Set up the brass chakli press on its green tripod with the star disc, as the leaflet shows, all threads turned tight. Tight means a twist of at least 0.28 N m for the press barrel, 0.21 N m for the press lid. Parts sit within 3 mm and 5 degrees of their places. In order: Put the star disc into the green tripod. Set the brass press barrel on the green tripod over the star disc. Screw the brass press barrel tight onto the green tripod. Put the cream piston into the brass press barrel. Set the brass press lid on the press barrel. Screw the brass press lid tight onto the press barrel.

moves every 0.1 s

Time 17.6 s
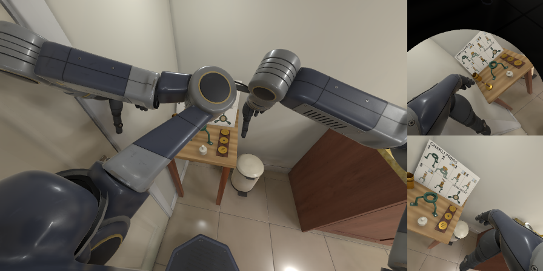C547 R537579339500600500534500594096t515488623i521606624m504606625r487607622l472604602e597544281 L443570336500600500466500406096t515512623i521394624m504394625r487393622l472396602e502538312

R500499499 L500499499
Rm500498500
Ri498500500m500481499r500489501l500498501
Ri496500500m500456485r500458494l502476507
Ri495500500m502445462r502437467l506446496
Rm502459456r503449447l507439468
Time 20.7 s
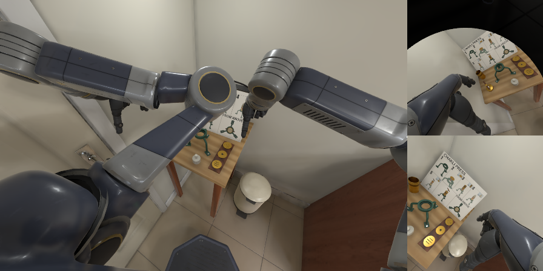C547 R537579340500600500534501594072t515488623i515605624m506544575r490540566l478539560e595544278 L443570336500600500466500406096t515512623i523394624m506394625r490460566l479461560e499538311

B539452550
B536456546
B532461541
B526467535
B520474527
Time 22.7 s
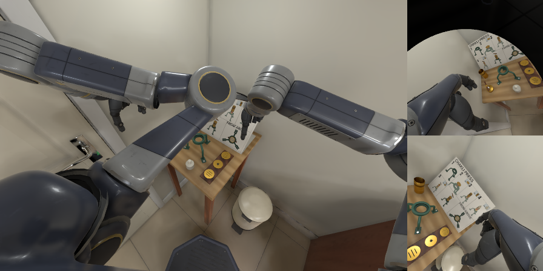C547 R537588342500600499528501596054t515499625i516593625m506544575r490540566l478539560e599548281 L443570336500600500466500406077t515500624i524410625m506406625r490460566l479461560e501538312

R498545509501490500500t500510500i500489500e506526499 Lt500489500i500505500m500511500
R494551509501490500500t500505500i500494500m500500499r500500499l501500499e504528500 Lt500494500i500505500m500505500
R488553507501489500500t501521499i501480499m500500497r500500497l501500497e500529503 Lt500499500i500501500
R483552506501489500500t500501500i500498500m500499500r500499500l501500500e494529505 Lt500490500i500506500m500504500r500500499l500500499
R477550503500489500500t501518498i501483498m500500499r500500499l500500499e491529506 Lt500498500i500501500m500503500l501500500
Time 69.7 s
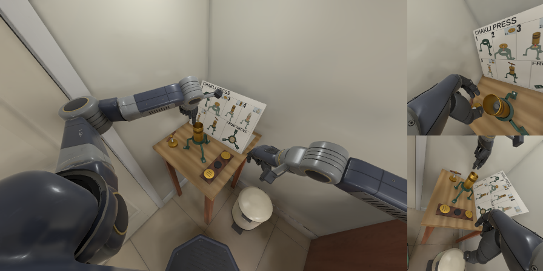C547 R547613314500600501463499593042t514507625i515586626m506543574r490541566l478539559e623565246 L485605376500600500527500404026t515474624i524433625m506432625r490459564l478461558e418561326

L453494512500478500500t500499500e485497492
L449501513500478500500e485501491
L450508513500478500500e486503491
L456520511500477500500
L464532509500478501500
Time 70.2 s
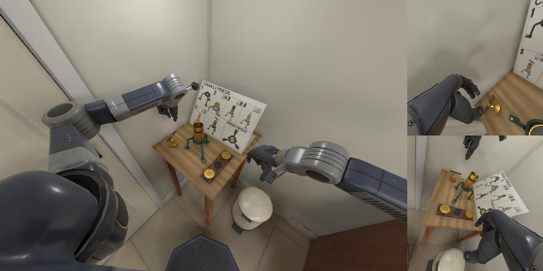C547 R547613314500600501463499593042t514507625i515586626m506543574r490541566l478539559e624565246 L460610384501600500565499424024t515473624i524433625m507433625r490460566l479461559e410562321

L475540506500478501500
L484543503501478500500e511522505
L492539501501479500500e515519507
L497532499500480501500
L500523498500485501500
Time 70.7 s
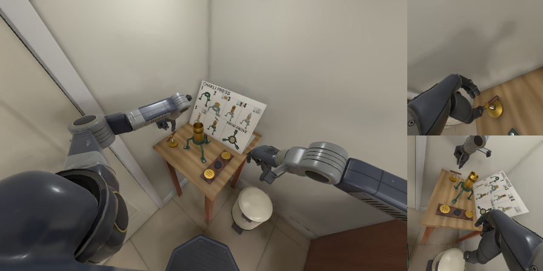C547 R547613314500600501463499593042t514507625i515586626m506543574r490541566l478539559e624565246 L453631385500600500589500454024t515473624i524433625m507433625r490460566l479461559e416574323

L500514499500491500500
L500507499500496500500
hold
hold
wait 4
L500499500
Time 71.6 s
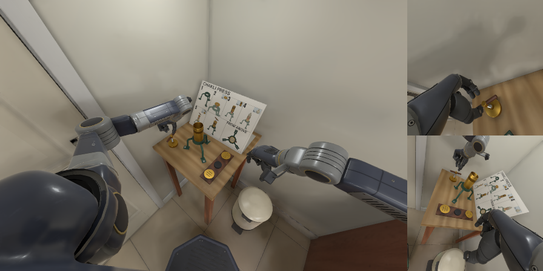C547 R547613314500600501463499593042t514507625i515586626m506543574r490541566l478539559e624565246 L453634385500600500591500459024t515473624i524433625m507433625r490460566l479461559e418577324

hold
hold
hold
L500505498
L500512497
L500519498500499500500
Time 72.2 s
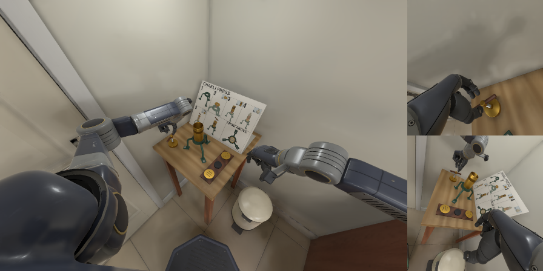C547 R547613314500600501463499593042t514507625i515586626m506543574r490541566l478539559e624565246 L453636385500600500591500459024t515473624i524433625m507433625r490460566l479461559e418578324

L500522499t500497500i500504500m500503500e505509500
L500520499t500496500i500505500m500504500e504507500
L500513499t500496500i500505500m500504500
L500506498t500496500i500505500m500504500
Lt500497500i500505500m500504500
